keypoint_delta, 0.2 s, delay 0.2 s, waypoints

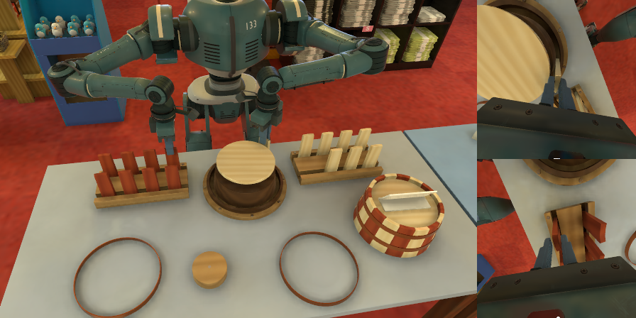R -202 707 762, 0 100 0, 16 0 -99, 19. L 91 699 802, 0 100 0, 58 0 81, 10. Base. Camera 830, 1 70 71, 100 -1 0

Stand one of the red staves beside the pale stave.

R499500499505499483499500521 L501500499503501509493501494 B500500500
